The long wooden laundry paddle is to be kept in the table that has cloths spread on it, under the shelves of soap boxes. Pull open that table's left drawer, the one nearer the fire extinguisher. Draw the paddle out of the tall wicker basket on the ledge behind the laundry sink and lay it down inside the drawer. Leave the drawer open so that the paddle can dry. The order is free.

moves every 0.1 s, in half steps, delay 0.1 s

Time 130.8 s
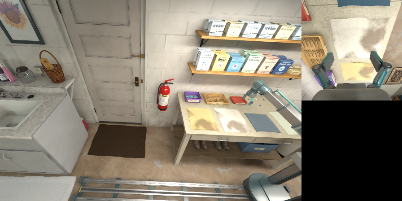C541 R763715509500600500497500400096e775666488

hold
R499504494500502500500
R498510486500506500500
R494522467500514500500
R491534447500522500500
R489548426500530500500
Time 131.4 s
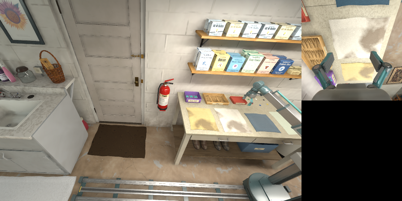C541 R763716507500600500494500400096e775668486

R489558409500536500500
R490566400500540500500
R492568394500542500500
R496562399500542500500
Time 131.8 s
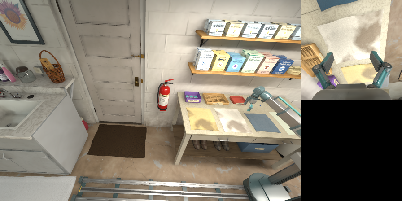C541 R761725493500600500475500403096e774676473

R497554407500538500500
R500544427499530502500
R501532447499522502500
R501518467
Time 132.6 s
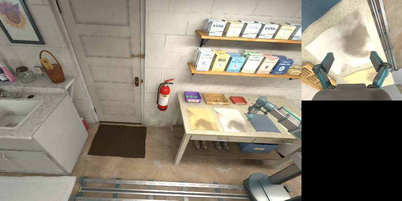C541 R760737473500600500449500414096e775687454

hold
B501500498
B503500496
B505500493
B506500490
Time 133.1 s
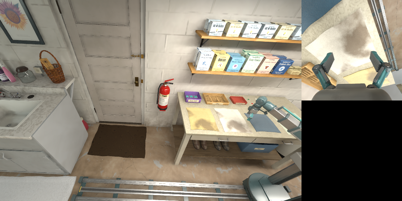C541 R761737474500600500448500414096e775687454

B508500487
B511500485
B513501482
B515501479
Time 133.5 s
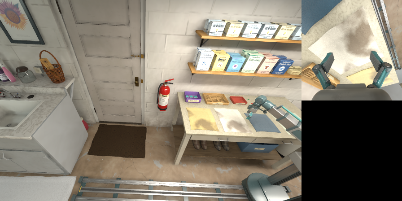C541 R762737478500600500445500416096e776687458

B517500476
B519501474
B522503471
B525503468
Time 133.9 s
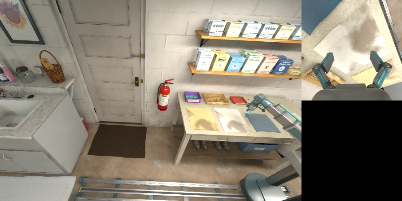C541 R763737485500600500439500421096e776687463

B527503466
B530505464
B532506462
B535507459
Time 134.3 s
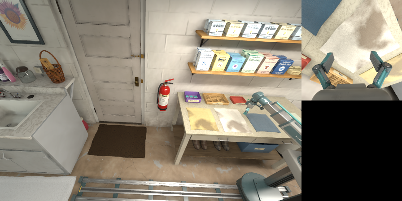C541 R765737494500600500431500427096e775687471

B538509457
B541512455
B543514453
B546516451
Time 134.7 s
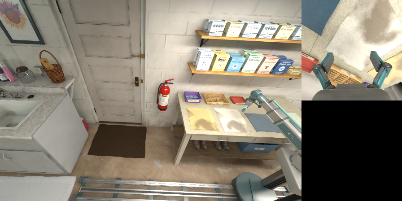C541 R766737502500600500423500437096e774687479

B548518449
B550521448
R500500500 B552525446
B554529445
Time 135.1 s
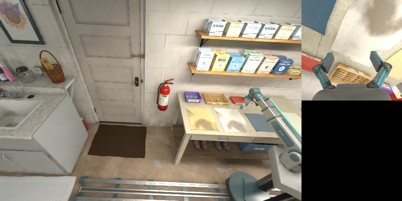C541 R767737510500600500414500449096e771687486

B555532443
B556535442
B556539441
B556543440
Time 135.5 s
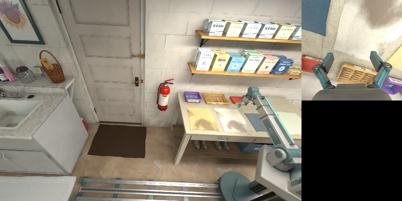C541 R766737515500600500407500464096e767687490

B556547439
B555551439
B554554438
B552557438
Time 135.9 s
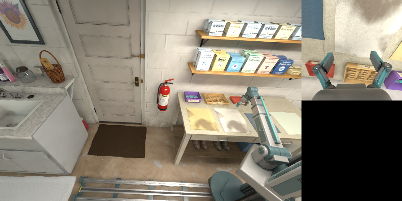C541 R763737514500600500402500482096e760687491

B550560437
B547562437
B544565436
B541567437
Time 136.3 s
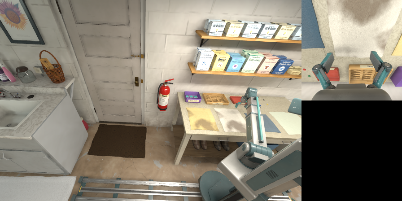C541 R759737509500600500400500500096e751687487

B538568437
B534569437
B531570438
B527570438
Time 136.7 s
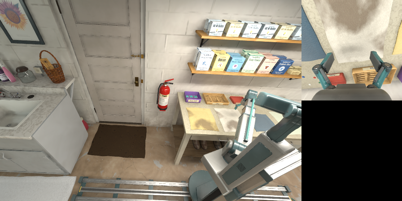C541 R753737498500600500402500519096e741687479

B523570439
B519569440
B515567441
B512565442
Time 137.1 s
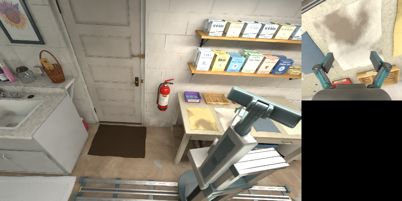C541 R745737483500600500407500536096e730687467

B509563443
B506561444
B504558445
B501555447
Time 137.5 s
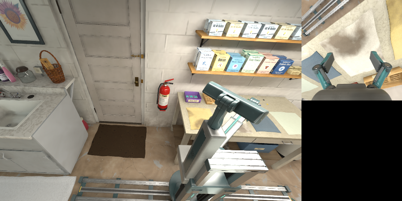C541 R737737463500600500415500553096e717687449

B498552449
B497549451
B496546452
B494542454
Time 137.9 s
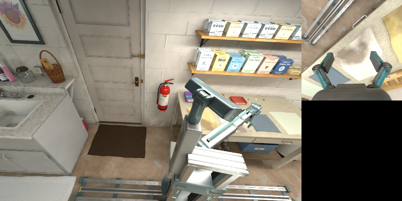C541 R729737445500600500424500565096e708687433

B493539456
B492536459
B492533461
B492530463
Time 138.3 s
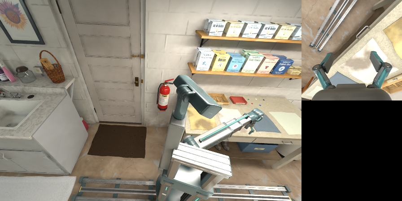C541 R722737428500600500433500574096e700687419

B492526465
B492524468
B492521470
B492519473
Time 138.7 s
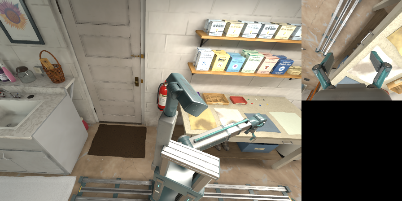C541 R718737415500600500439500579096e695687410

B493516475
B494514478
B495512481
B495510484
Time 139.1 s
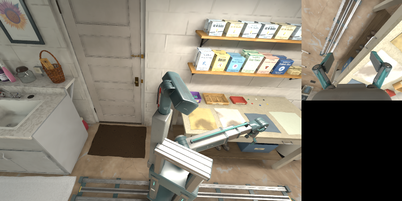C541 R714737405500600500445500584096e690687401

B496508486
B497506489
B498504492
B498503495
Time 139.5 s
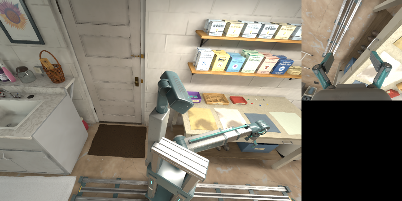C541 R712737399500600500448500586096e688687395

hold
hold
hold
hold
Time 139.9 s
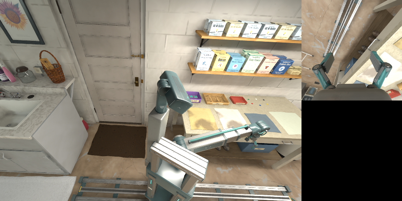C541 R711737398500600500449500586096e687687394

hold
hold
R500506502504502500500
R499514506508504503495
R499528510518506504500
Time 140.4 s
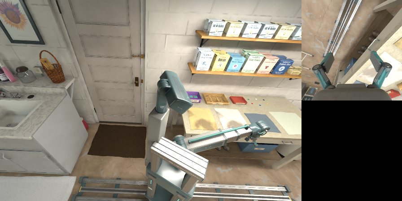C541 R711737398500600500449500586096e687687394

R498542516525510507490
R498556520533512508500
R497564522539514511495
R497570526543516511500
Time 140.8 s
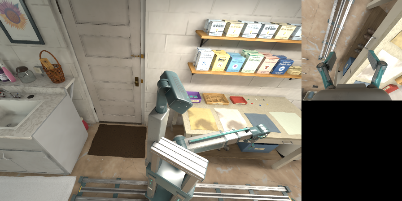C541 R711744400497599513453487588086e688693390

R497570526545516511494
R497570526545518511500
R497570526545518511494
R497570526545516511500
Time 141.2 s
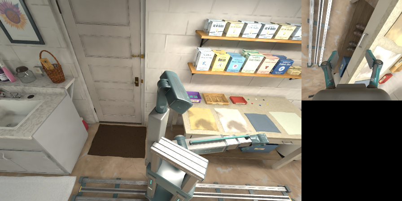C541 R710755405493592537463463585075e690706382

R497570526545516511495
R497568526543516511500
R497568524543518511494
R499568524543518511500
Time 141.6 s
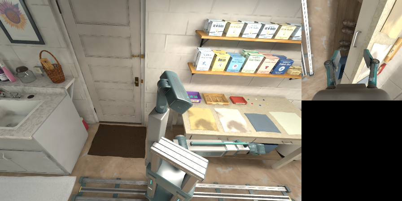C541 R710767409492579561474440575065e690722375

R499570524545516511494
R499570524545516511500
R499570524543516511490
R497568524543516511500
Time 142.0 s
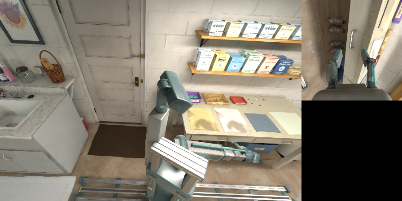C541 R710779414494560580485421559054e689741369

R497568522543516511500
R498562520539516511500
R500556518535514510500
R500542514525510507500
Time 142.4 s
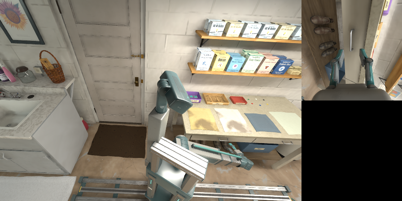C541 R709790417499538592496408538044e686761366

R499530510518508504500
R499516506510504503500
hold
hold
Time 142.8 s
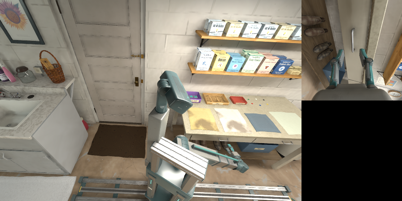C541 R709796419503526596501404526044e685771366

hold
hold
R501502512
R501504524
R500510548
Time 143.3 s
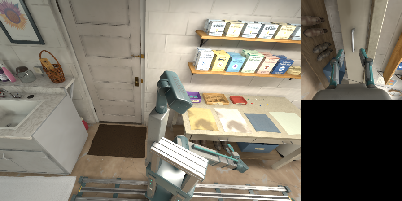C541 R709797420503526597501403526044e685772366

R500514566
R503518579
R502520583
R502518573
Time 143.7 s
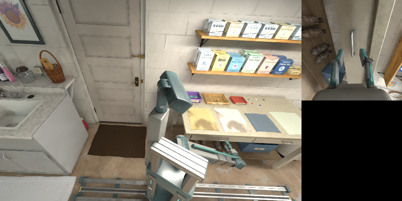C541 R710799430502526597501403526044e685774374

R501514561
R501510542500500498500
R501508526
R500504514
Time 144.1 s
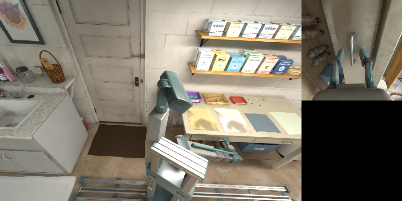C541 R710801441503526597501403526044e686776384

hold
R500500502
R500500500500500500460
R500500500500500500460
R500500500500500500460
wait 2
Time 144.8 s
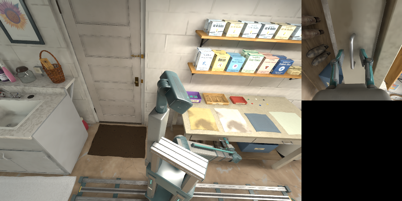C541 R710802442503526597500403526044e686777385

hold
R500500500500500500460
R500500500500500500467
hold
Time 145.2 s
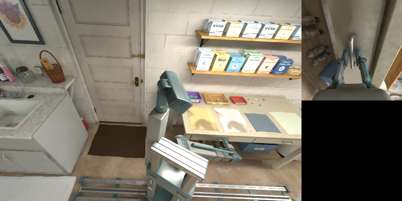C541 R710802442503526597500403526013e686777385

hold
hold
hold
hold
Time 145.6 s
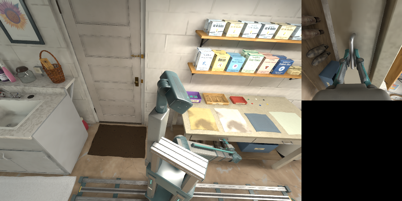C541 R710802442503526597500403526008e686777385

hold
R501500494
R500500486
R500500470
R498500447
R499500423
R498500401
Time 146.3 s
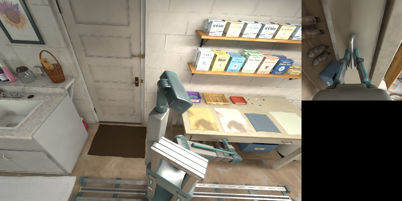C541 R710802439503526597500403526008e686777383

R497500385
R499500375
R497500371
R497500371
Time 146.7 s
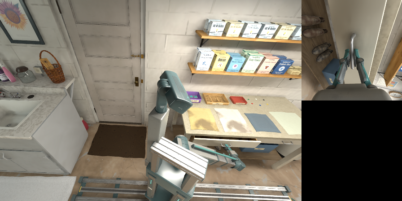C541 R709802423502526597500403526008e685777369

R497500369
R497500369
R497500369
R499500369
